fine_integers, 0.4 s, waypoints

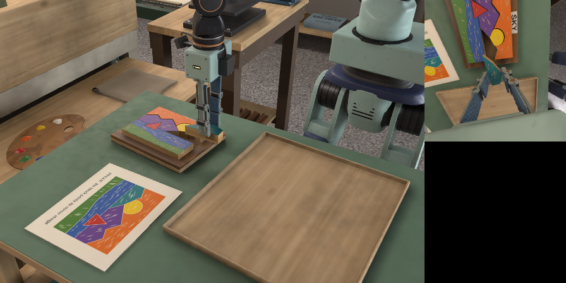R 503 -201 91, -1 1 -100, -99 -14 1, 34. Base. Camera 1167 304 601, -66 -50 -56, -60 80 0
50335,-20114,9123,23669,-20656,-121,3351,0,0,0

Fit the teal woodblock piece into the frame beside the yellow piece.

50981,-25988,8055,22343,-22059,10,0,2,0,0
